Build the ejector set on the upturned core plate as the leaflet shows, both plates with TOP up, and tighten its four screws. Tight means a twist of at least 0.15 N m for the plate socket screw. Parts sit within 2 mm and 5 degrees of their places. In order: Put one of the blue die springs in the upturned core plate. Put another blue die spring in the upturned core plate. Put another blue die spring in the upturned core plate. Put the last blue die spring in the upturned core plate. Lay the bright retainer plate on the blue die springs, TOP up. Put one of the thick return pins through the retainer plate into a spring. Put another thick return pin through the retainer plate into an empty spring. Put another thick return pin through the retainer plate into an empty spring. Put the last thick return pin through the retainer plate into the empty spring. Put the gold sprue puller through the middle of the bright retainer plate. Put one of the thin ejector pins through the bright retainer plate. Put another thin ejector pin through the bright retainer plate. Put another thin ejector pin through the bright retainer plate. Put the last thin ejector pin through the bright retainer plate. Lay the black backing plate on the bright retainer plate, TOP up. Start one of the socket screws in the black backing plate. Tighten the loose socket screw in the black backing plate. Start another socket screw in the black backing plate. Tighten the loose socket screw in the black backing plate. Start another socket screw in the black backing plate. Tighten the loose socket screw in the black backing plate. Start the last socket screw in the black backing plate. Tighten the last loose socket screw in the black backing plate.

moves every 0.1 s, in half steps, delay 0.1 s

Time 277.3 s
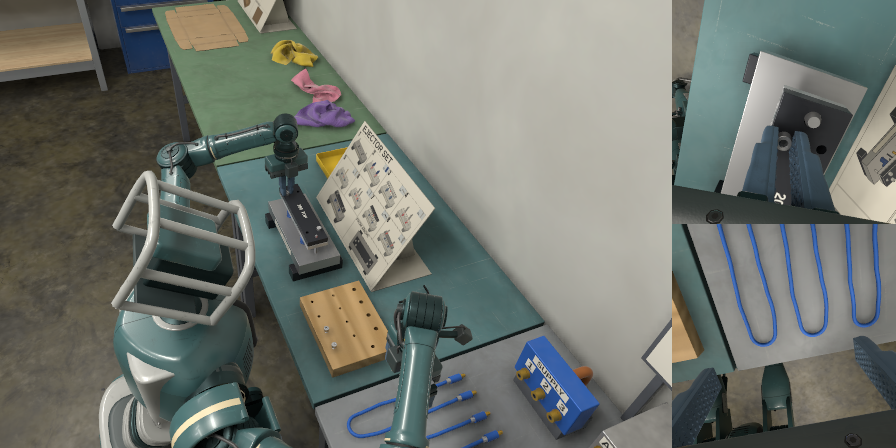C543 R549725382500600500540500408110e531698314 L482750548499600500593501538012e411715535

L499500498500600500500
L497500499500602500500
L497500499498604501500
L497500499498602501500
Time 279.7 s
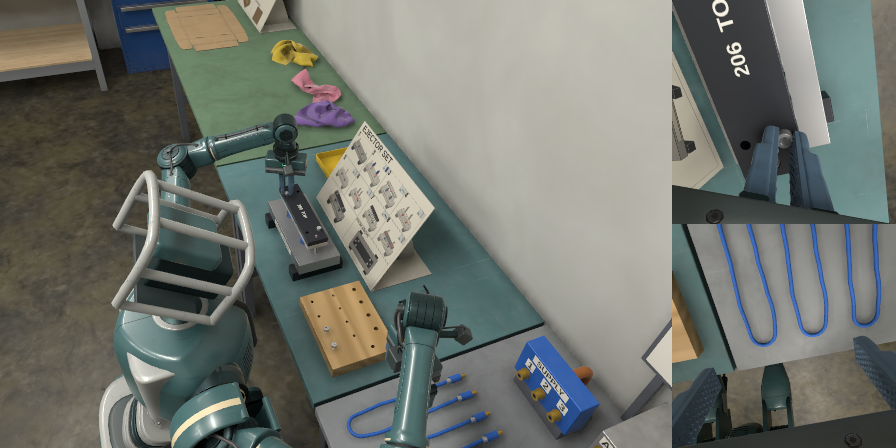C543 R549725382500600500540500408110e531698314 L482750548500600500400500509011e411716535

hold
L500492500
L500480500e504488500
L500478500500482500500e504488500
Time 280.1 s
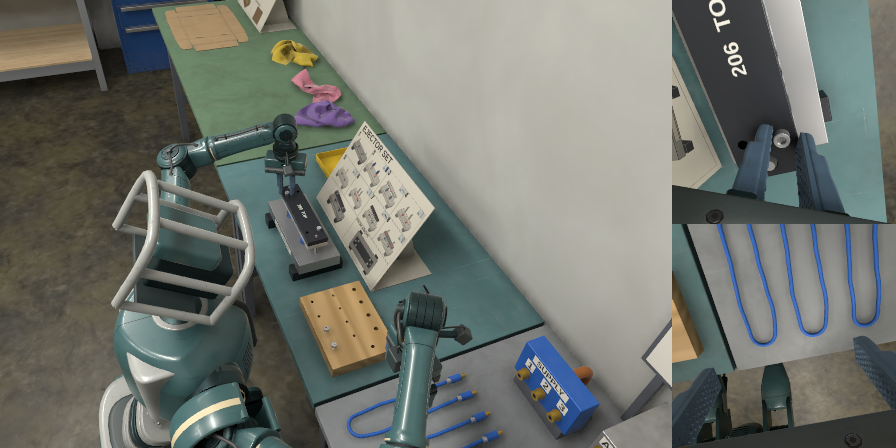C543 R549725382500600500540500408110e531698314 L481749548499600500400499509020e411716535

L500488500499446498500e502490499
L500498500499422498500e500498500
L500500500500414500500
L500500486498428501505
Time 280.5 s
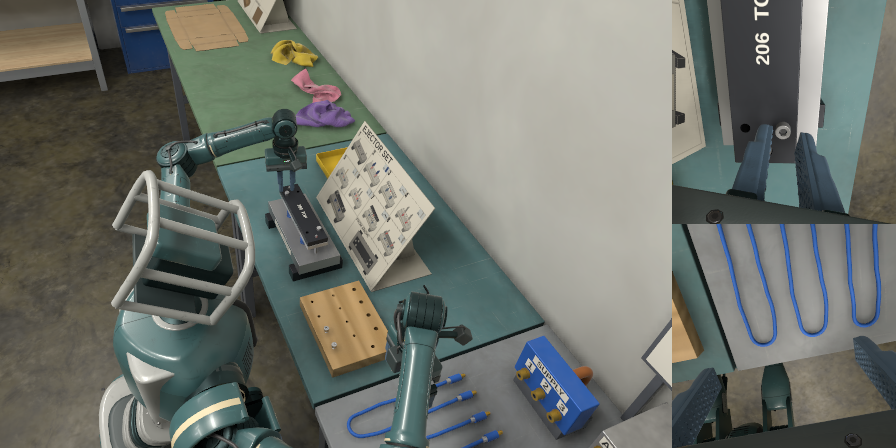C543 R549725382500600500540500408110e531698314 L481746548500600500406500467020e412714535

L502500463500454500500
L503500438500468500500
L504498419500468500500
L508498409500466500500
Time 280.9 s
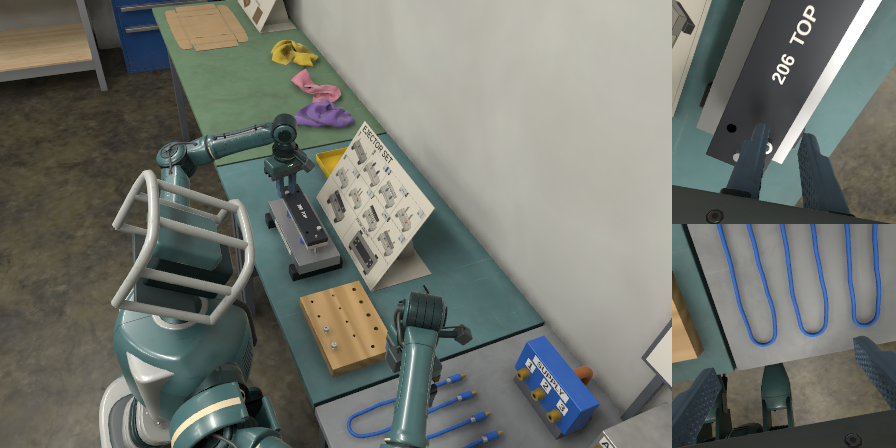C543 R549725382500600500540500408110e531698314 L482746541500600500421500438025e411715535

L510502405498464501500
L511506407498464501500e519480500
L514506408500466500500
L518508407499464498500
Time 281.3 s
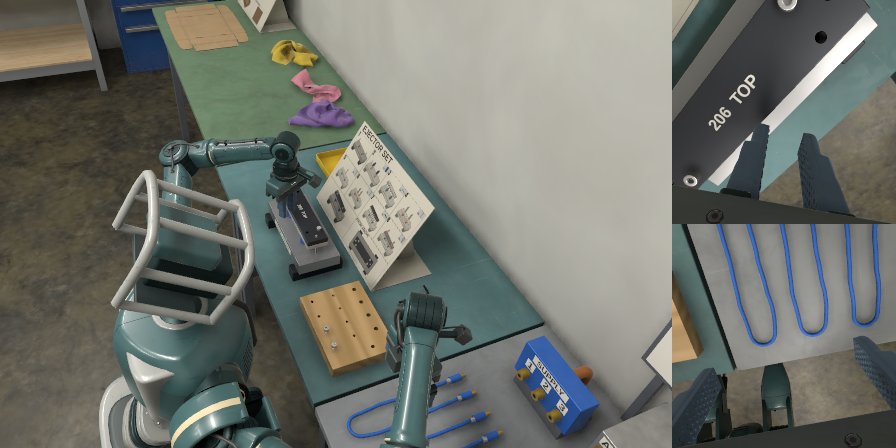C543 R549725382500600500540500408110e531698314 L484747518499600501443500418025e415711535

L521514408497464499500
L526518407498464501500
L530520407498464501500e564464492
L534524406497464499500e570460486
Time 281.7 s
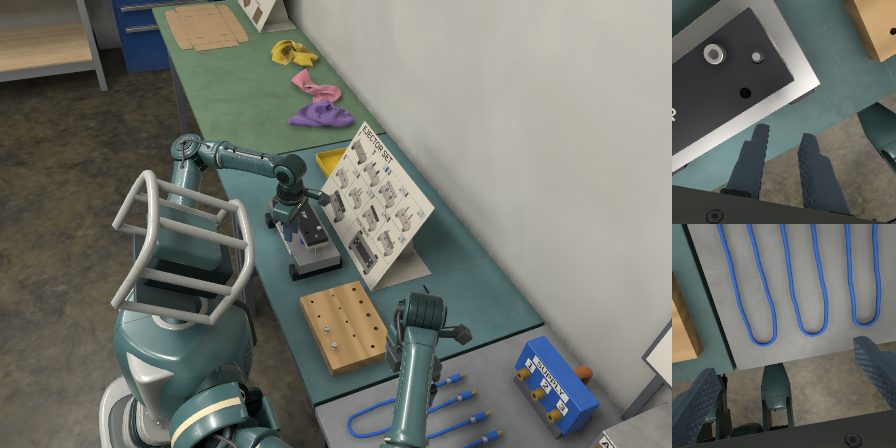C543 R549725382500600500540500408110e531698314 L488749501499600501464500407025e424707535

L537526407499464498500
L538528408499464498500
L541530409499462498500
L544530410499462498500
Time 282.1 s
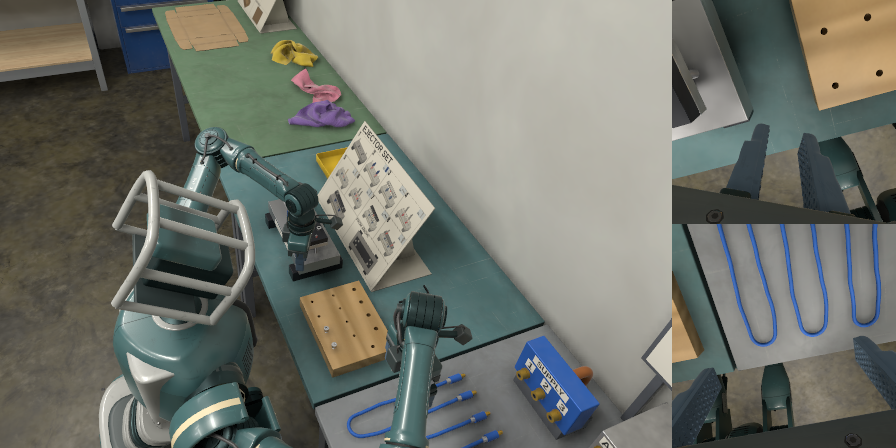C543 R549725382500600500540500408110e531698314 L496755481499600501490500400025e441699531

L544530410497464499500e596478450
L544530410497464499500e592478443
L542532411499464498500e589484435
L540530419499468498500
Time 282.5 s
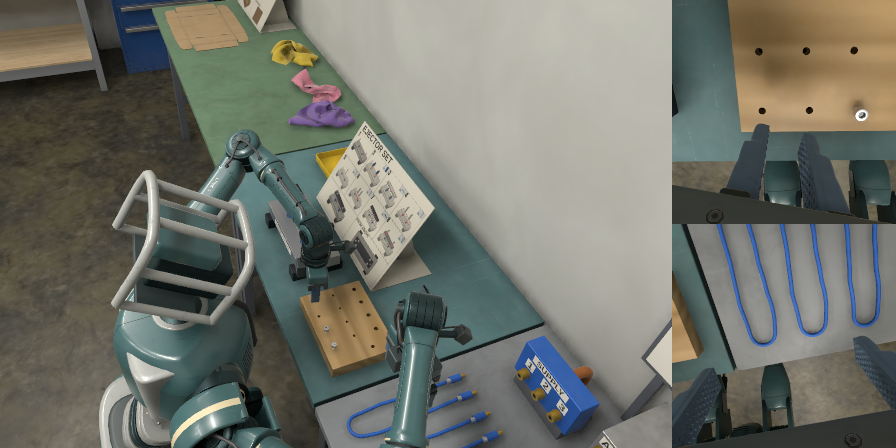C543 R549725382500600500540500408110e531698314 L505761461499600500518500402025e462694520

L534522435499474498500
L522514457499482498500
L509506480
hold
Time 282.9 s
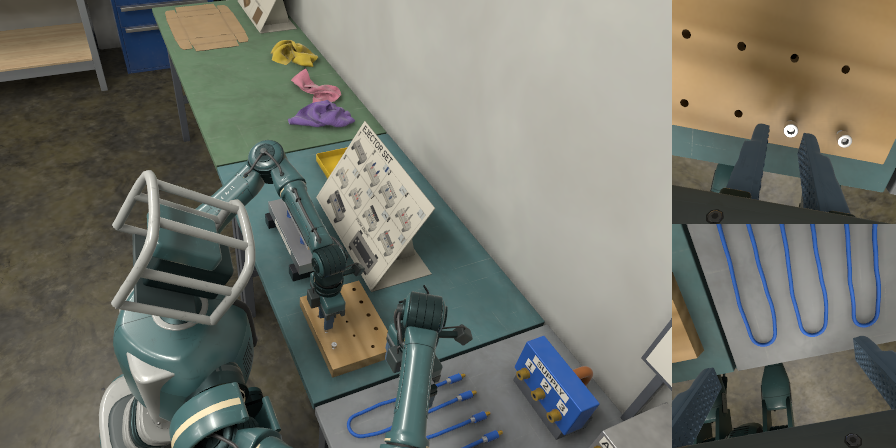C543 R549725382500600500540500408110e531698314 L512766447499600500537500407025e475693509

L501500502500500500500
hold
hold
L502512499
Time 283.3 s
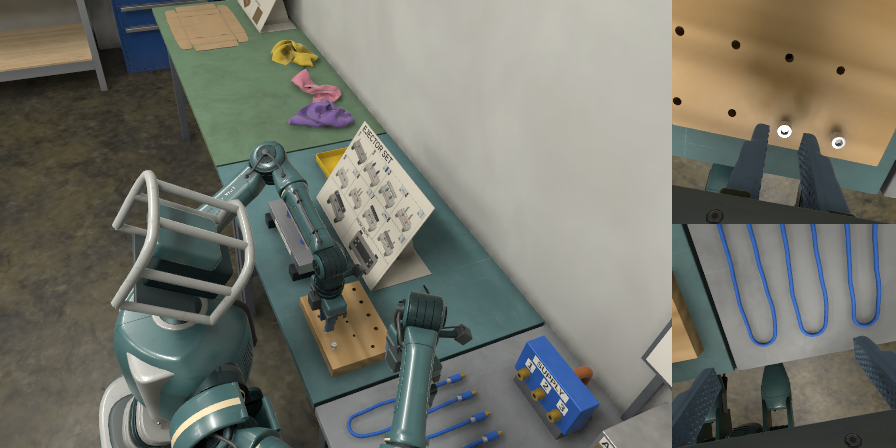C543 R549725382500600500540500408110e531698314 L512767446500600500538500408025e476693509

L503522501
L503526501
L500522500
L500512500
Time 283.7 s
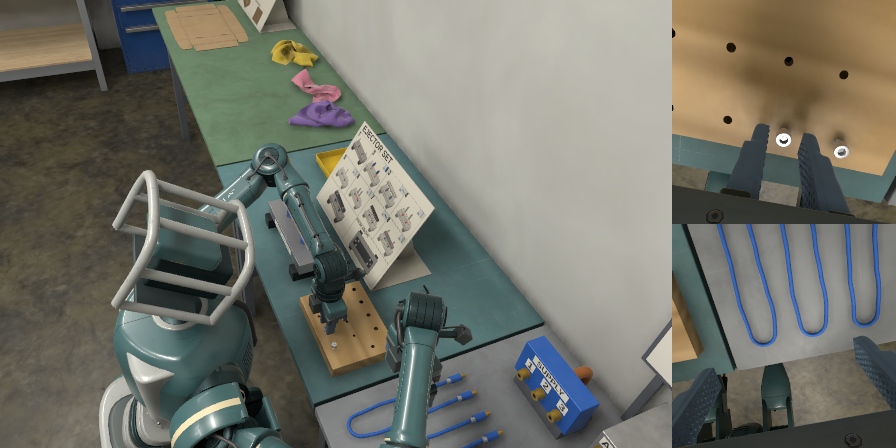C543 R549725382500600500540500408110e531698314 L513771446499600500538500408025e477696509

hold
hold
L500500500498500501474
hold
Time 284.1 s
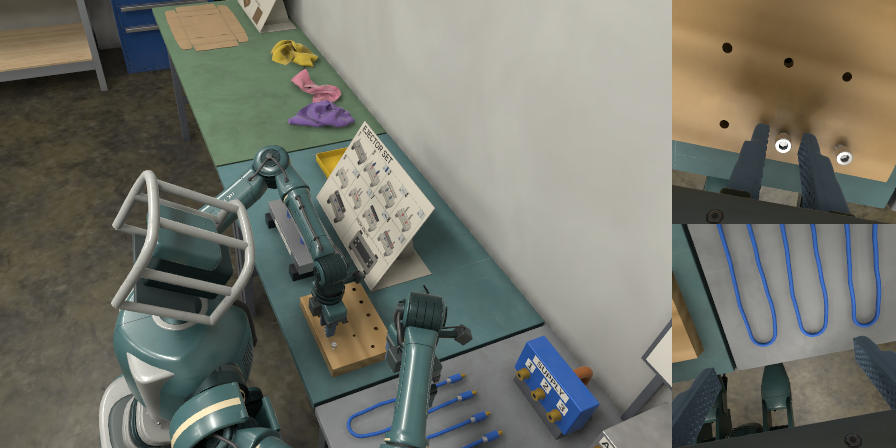C543 R549725382500600500540500408110e531698314 L513772446499600500538500407025e477696509

L500500500500500500500
hold
hold
hold
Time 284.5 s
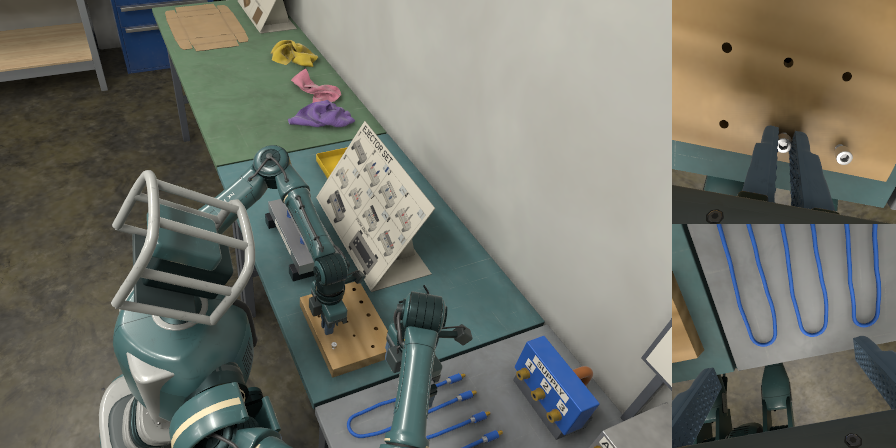C543 R549725382500600500540500408110e531698314 L513772446499600500538500407011e477696509

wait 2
L500472500
L499446503500498500500e482472502
L495446522500486500500e468470513
L491462541500472500500
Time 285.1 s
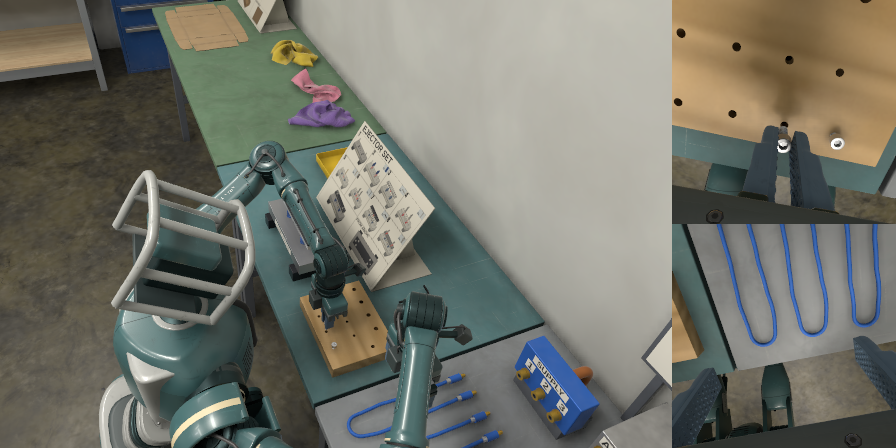C543 R549725382500600500540500408110e531698314 L512765447500600500540500408011e475693509

L489470553500466500500
L487474556500464500500
L487476556500462500500
L487476556501462502500
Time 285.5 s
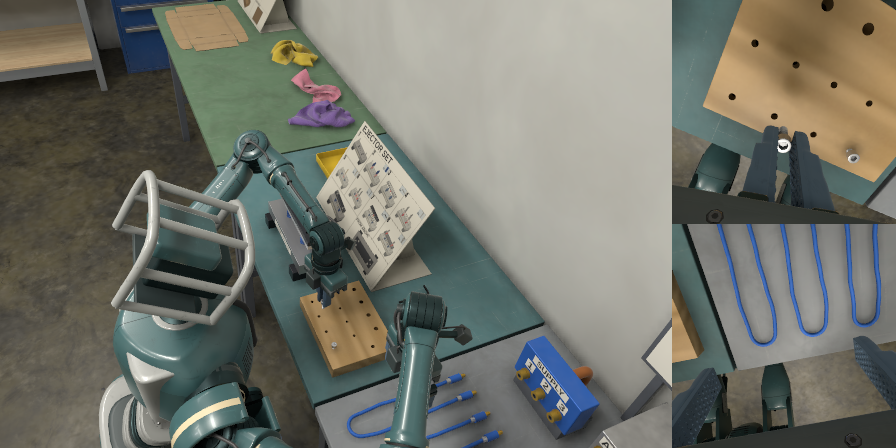C543 R549725382500600500540500408110e531698314 L510758458500600499562500422011e466690516

L487476556501462502500
L487476556500462500500e451492520
L487476556500462500500
L488476555500464500500
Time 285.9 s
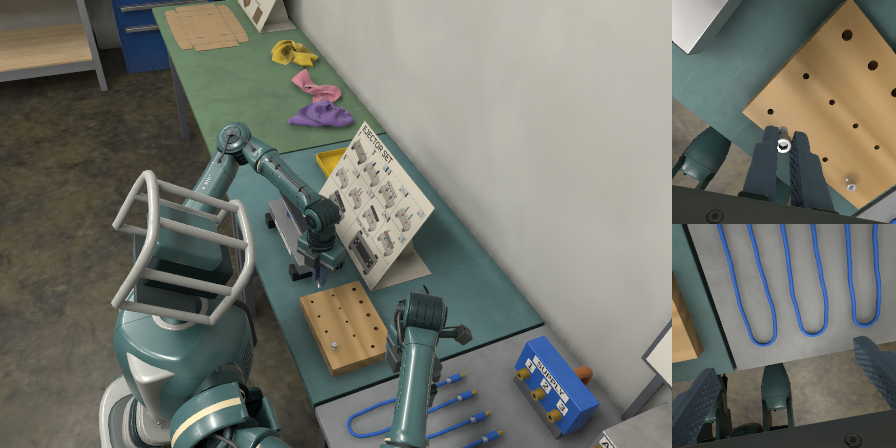C543 R549725382500600500540500408110e531698314 L507753471500600499582500443011e454689522

L489476557501464502500
L488474558501462502500
L487476556502462499500
L487476556502462499500
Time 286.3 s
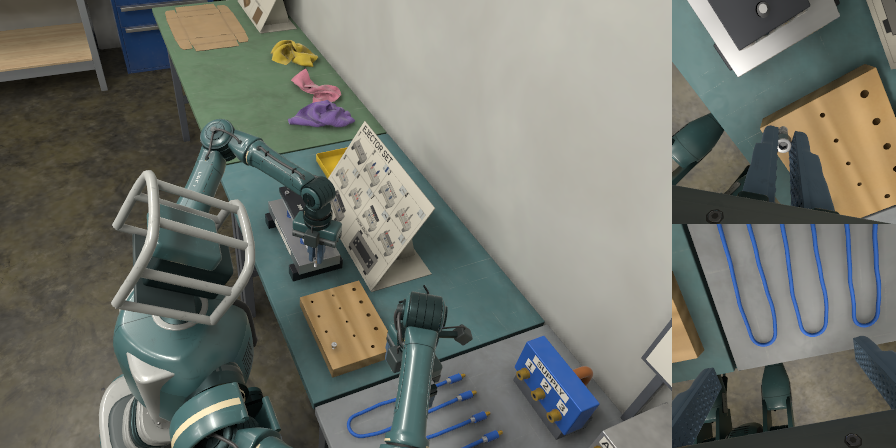C543 R549725382500600500540500408110e531698314 L504747485500600499596500472011e442691527

L487476556501462502500
L488476555501464502500
L488476555500464500500e464502507
L487476556500462500500
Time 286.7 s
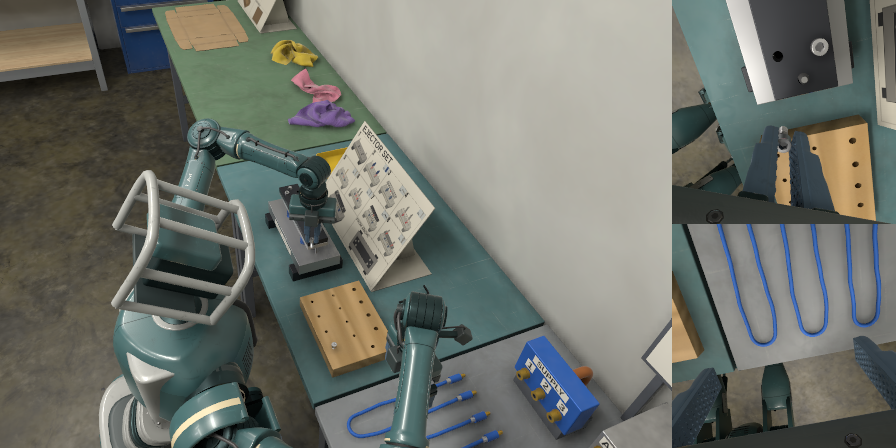C543 R549725382500600500540500408110e531698314 L501742497499600500600501499011e433692529

L485478555500462500500
L489484550500466500500
L493502538501476502500
L496520524503480501500
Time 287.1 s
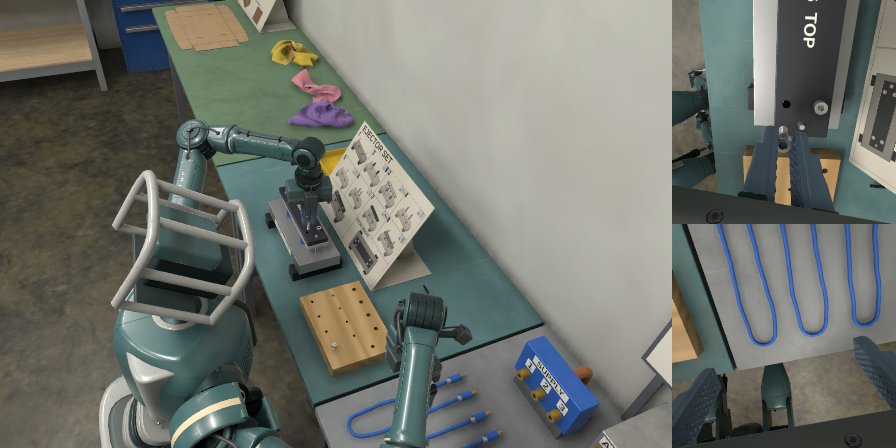C543 R549725382500600500540500408110e531698314 L498738507500600499597501523011e429694530

L498518511502460499500
L498508501500434500500e493494497
L500500500500420500500e497488495
L502498499500424500500
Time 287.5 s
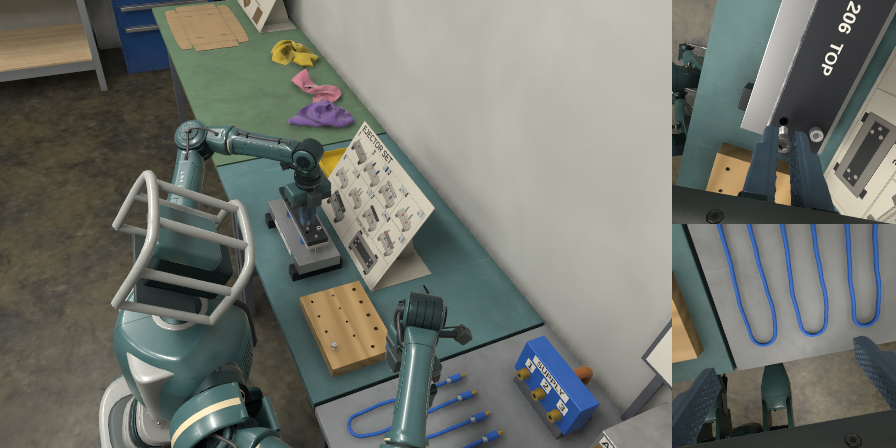C543 R549725382500600500540500408110e531698314 L498742509499600500582501557011e427695531

L500500500500454500500
L500500500500484500500
hold
hold
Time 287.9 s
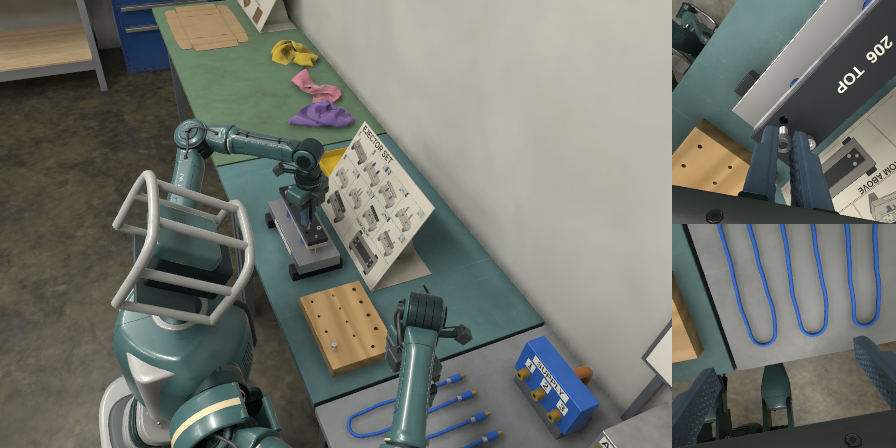C543 R549725382500600500540500408110e531698314 L498741509499600500563501578011e427694530

L498510501
L497518502
L497518502
L498514501
L500512500
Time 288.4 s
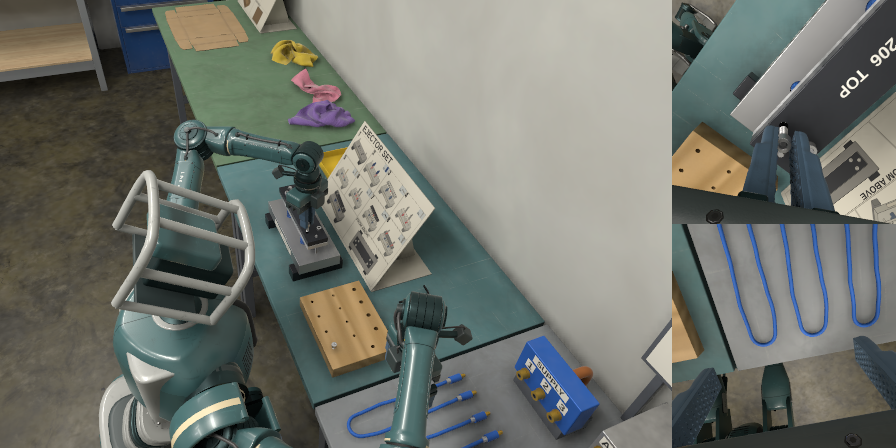C543 R549725382500600500540500408110e531698314 L498744509499600500563501578011e426695531

L500510500
hold
L500502500
L500500500
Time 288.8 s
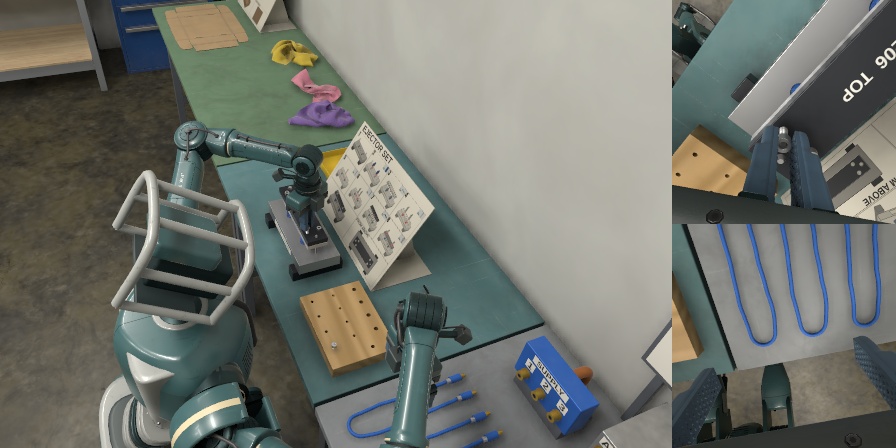C543 R549725382500600500540500408110e531698314 L497746509499600500563501578011e426696531

hold
L500500500
L500508500
L500516500
L500516500
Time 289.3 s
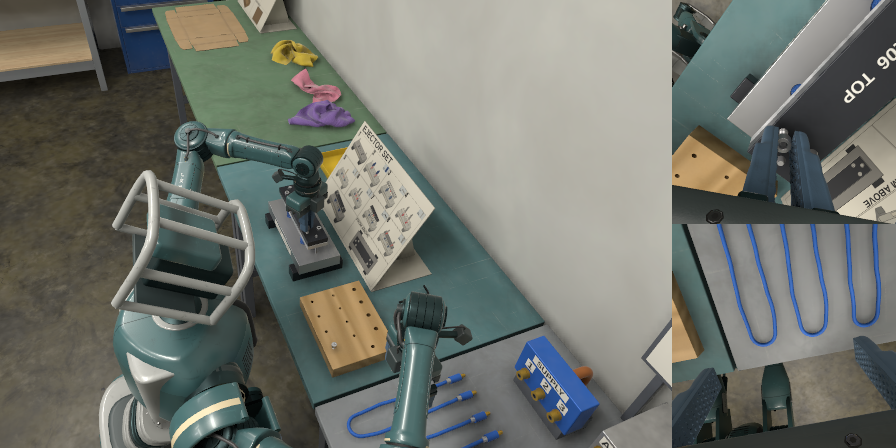C543 R549725382500600500540500408110e531698314 L497747509499600500563501578011e426696531

L500512500
hold
hold
hold
L501504502500544500500e502498499
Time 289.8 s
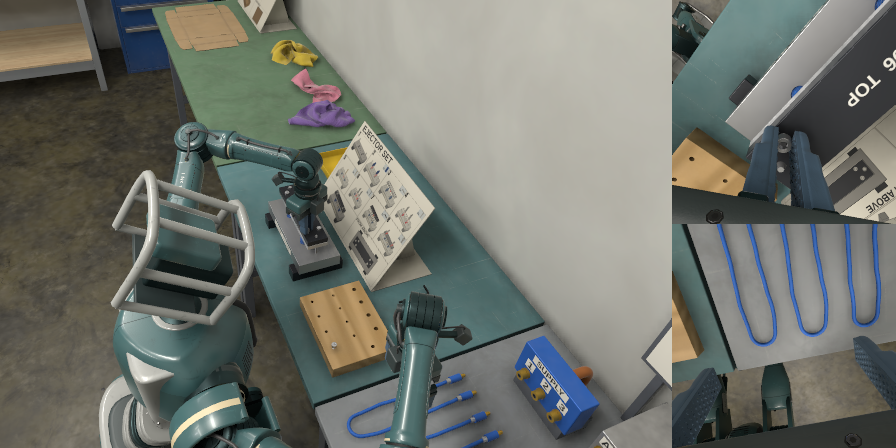C543 R549725382500600500540500408110e531698314 L497749509499600500563501578011e426697532

L501504502500590500500
L500504500500608500500
L500504500500610500500e502510503
L500504500500610500500
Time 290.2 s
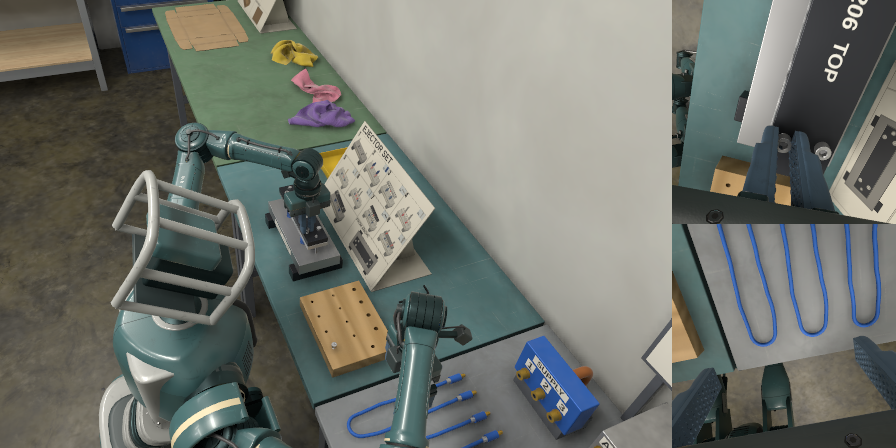C543 R549725382500600500540500408110e531698314 L498749509499600500597501525011e427698532

L499504498500610500500
L497504499500610500500e501508502
L497504499500610500500
L497502499501610502500
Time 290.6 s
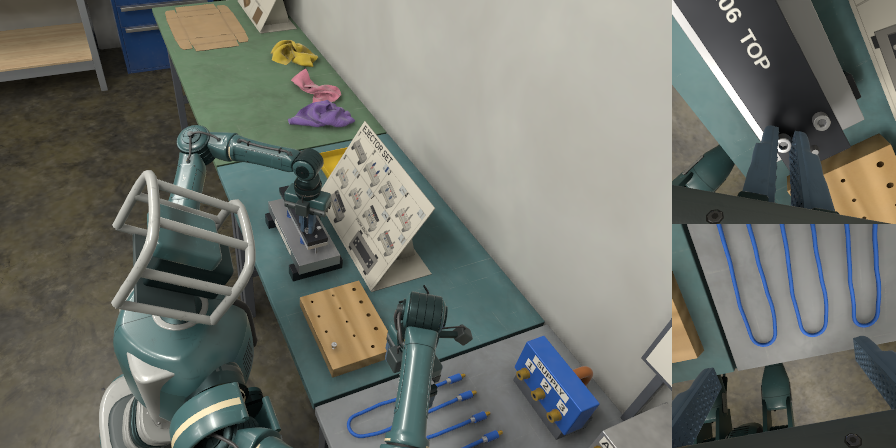C543 R549725382500600500540500408110e531698314 L498749509500600500589500455011e427700533

L496502500499610503500e501504502
L496502500499608503500
L494502502501610502500
L494502502501610502500
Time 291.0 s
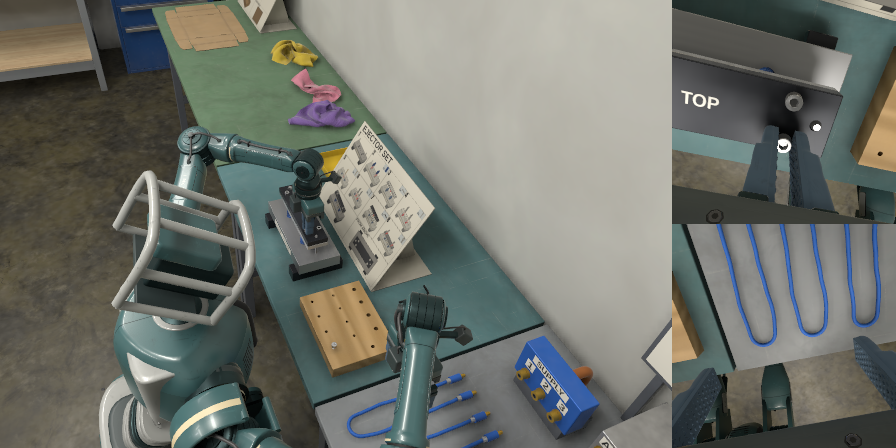C543 R549725382500600500540500408110e531698314 L498749509500600500529500404011e427701533

L494502502501610502500e501506502
L495502503501610502500
L493502504501610502500
L493502504503610501500e498504501
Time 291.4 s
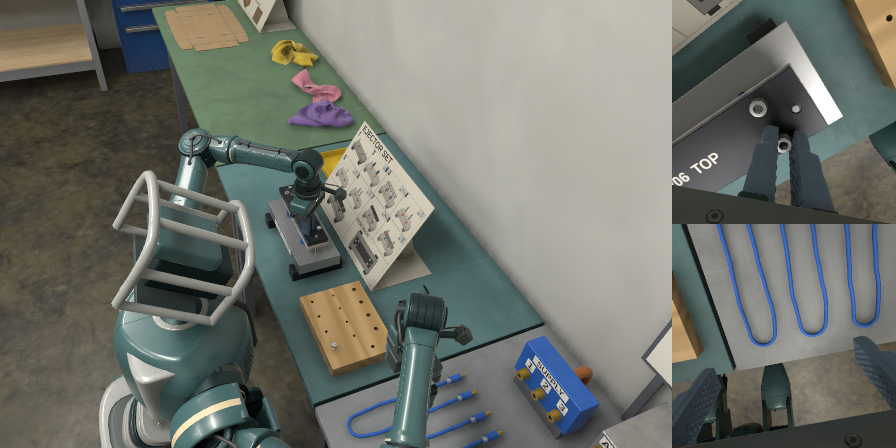C543 R549725382500600500540500408110e531698314 L498749509500600499449499414011e427703534

L494502506503610501500e500502500
L496502505503610501500e503504501
L496502505503610501500
L497502507503610501500
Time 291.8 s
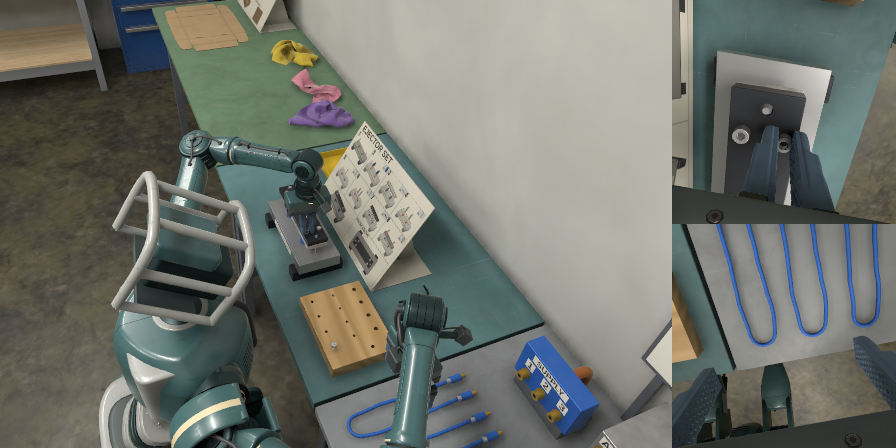C543 R549725382500600500540500408110e531698314 L498749508500600499402500478011e428704534

L497502507503608501500
L497502507503610501500e500500500
L499502506503610501500
L499502506502610499500
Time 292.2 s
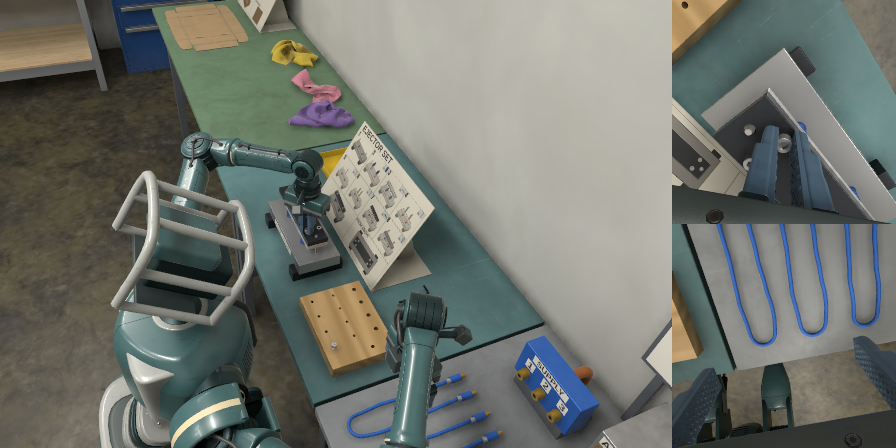C543 R549725382500600500540500408110e531698314 L497749509499600499417500556011e428706534

L500502504500610500500
L500502504500610500500e503504501
L500502504502602499500
L502502503502564499500
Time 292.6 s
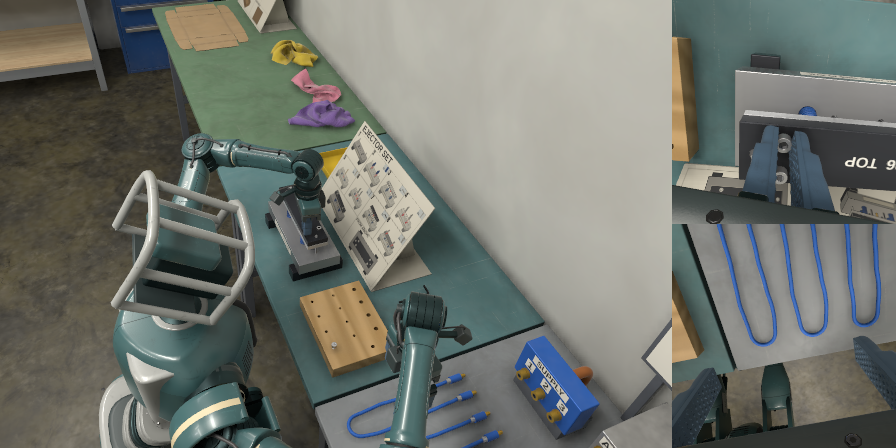C543 R549725382500600500540500408110e531698314 L497749509499600499485500599011e429707535

L501502502500524500500
hold
hold
L501502502500500500510
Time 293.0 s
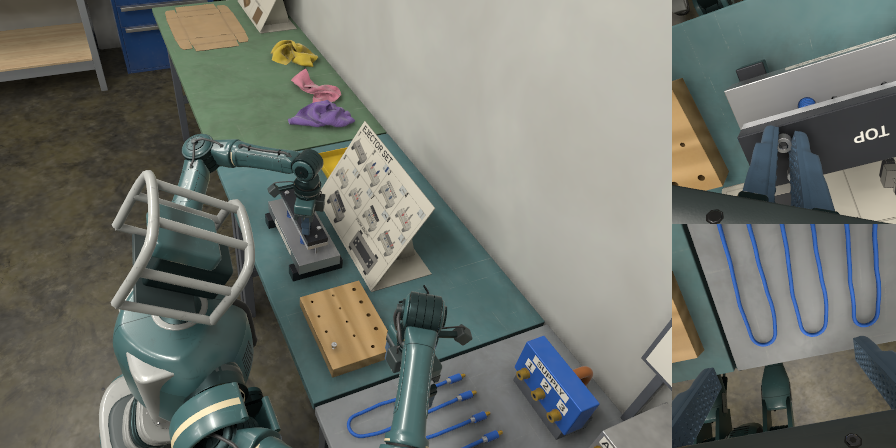C543 R549725382500600500540500408110e531698314 L497749509499600500514500599011e429708535

L501502502500500500509
hold
hold
L500500500500492500500
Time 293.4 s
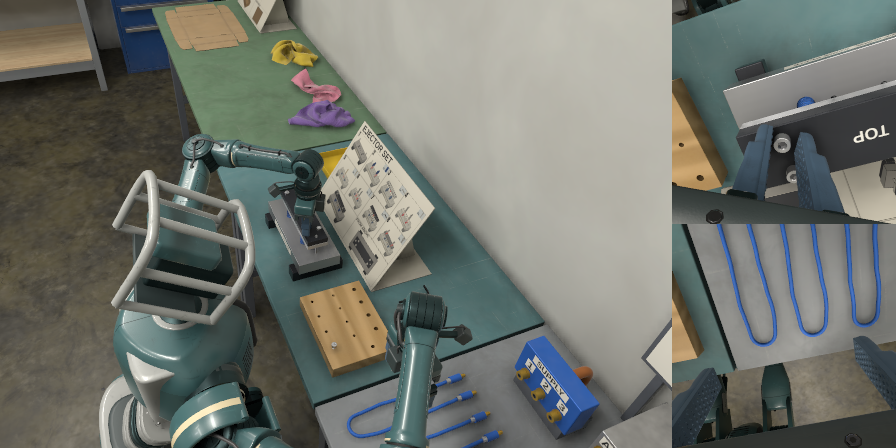C543 R549725382500600500540500408110e531698314 L497750509499600500514500599020e429708535

L500500500500454500500
L500500500500414500500e501492497
L500498500500396500500
L500498500502392499500
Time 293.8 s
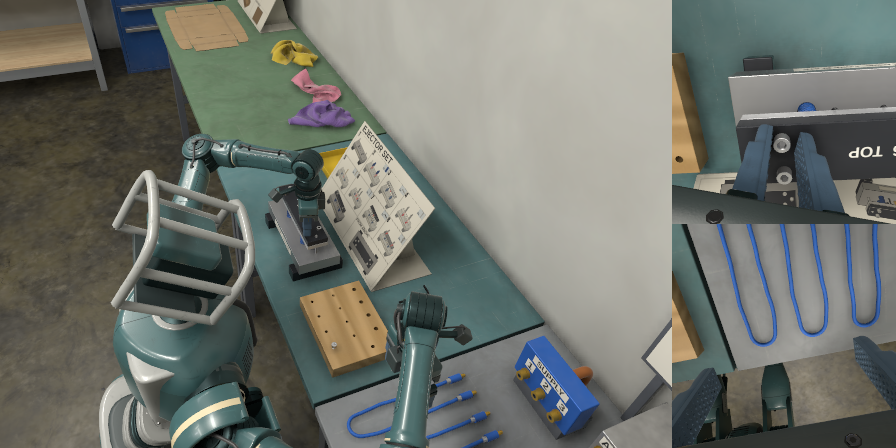C543 R549725382500600500540500408110e531698314 L497750509499600500471500596020e428707535

L500500500500390500500e499494498
L500500500500392500500
L500500500500392500500e496490498
L500500500501392502500
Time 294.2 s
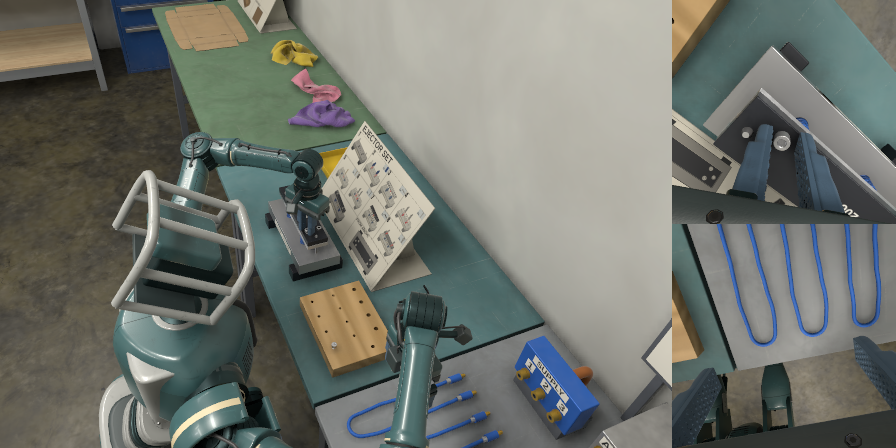C543 R549725382500600500540500408110e531698314 L497749509499600500415500553020e428706535

L500500500500392500500
L500500500500392500500
L500500500500390500500e496490498
L500500500500392500500
